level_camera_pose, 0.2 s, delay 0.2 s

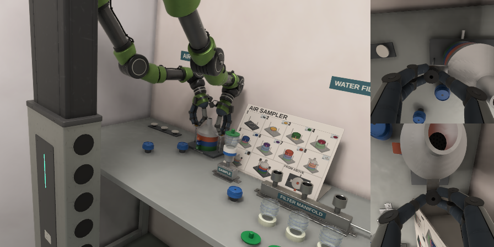R 216 456 1379, 5 100 5, 60 -7 80, 14, tips 0 -16 145, 12 16 146, -12 14 146. L 103 457 1493, -4 100 6, 65 8 -76, 15, tips 0 17 144, 12 -14 146, -12 -15 146. Base. Camera 582, 3 30 95, 100 -9 0
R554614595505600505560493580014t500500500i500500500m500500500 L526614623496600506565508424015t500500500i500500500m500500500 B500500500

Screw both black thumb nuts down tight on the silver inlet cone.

R554614595507600499599493490000t500528485i500479491m500481492 L526614623502600506469506405000t500470484i500521490m500522490
